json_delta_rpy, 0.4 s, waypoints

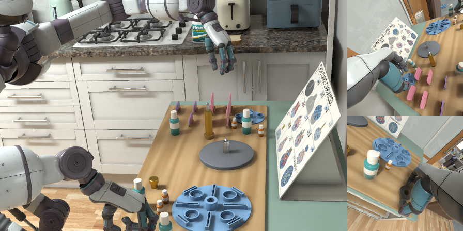R 625 -414 19, 1 0 -100, 100 -1 1, 35, tips 23 20 140, 23 96 142, 9 54 93. L 807 301 214, 0 -1 -100, -70 72 -1, 34, tips 21 -31 153, 33 -85 154, 9 -85 154. Base. Camera 963 -1377 821, -18 89 -42, 98 16 -8

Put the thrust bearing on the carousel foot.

{"right": {"position": {"x": -0.1, "y": 0.0, "z": -2.3}, "thumb": {"thumb_x": 0.0, "thumb_y": -0.2, "thumb_z": 0.0}, "index": {"index_x": 0.0, "index_y": 0.4, "index_z": -0.2}, "middle": {"middle_x": 0.0, "middle_y": 0.3, "middle_z": -0.1}}, "left": {"position": {"x": 0.1, "y": 0.0, "z": -0.1}, "thumb": {"thumb_x": -0.3, "thumb_y": 0.3, "thumb_z": 0.0}, "index": {"index_x": 0.0, "index_y": -0.1, "index_z": 0.0}, "middle": {"middle_x": 0.0, "middle_y": -0.2, "middle_z": 0.1}}, "base": {"forward": 0.1, "left": 0.1, "turn_left": 0.0}}
